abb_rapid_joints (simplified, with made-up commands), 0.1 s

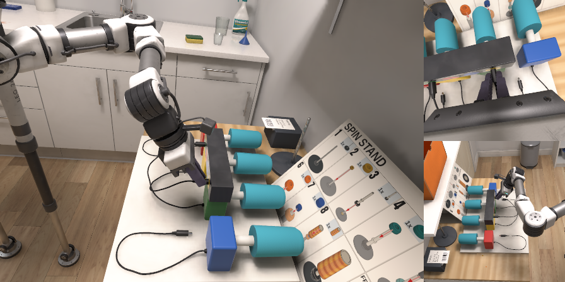R joints -52 95 93 127 120 83 91, 733 -53 136, 52 10 -85, 18 -98 0, 11. Torso joints 606. Camera 756 -500 553, -2 82 -57, 99 11 13
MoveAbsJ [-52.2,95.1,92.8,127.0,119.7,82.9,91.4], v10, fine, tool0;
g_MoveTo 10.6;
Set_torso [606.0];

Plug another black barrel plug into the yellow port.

MoveAbsJ [-52.3,95.1,92.8,127.2,119.7,83.0,91.3], v10, fine, tool0;
g_MoveTo 29.6;
